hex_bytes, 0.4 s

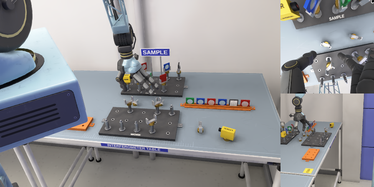R -101 633 1096, 4 100 -2, 88 -4 -47, 68, tips 0 -46 176, 30 125 157, 0 44 178, -30 125 157. Base. Camera 737, -5 52 85, 100 10 0

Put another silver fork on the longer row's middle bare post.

86B7DC91C7FC7D7B408C4800800800800800800800800800800800800800800800
